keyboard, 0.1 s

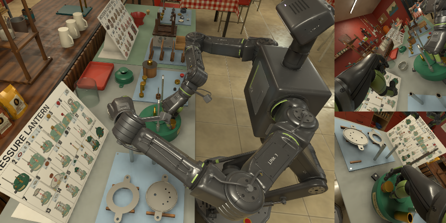R 57 716 654, -2 100 0, -86 -2 -50, 14, tips -6 26 124, 34 66 125, 7 45 70, -10 41 62, -21 40 56. L -106 563 526, -10 93 36, 29 37 -88, 28, tips 16 -17 107, 16 -76 108, 6 -44 74, -10 -40 66, -21 -39 59. Base. Camera 808, 4 71 71, 100 -5 0

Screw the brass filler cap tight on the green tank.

R> x14 thumb 4 5 0 index -3 -5 -1
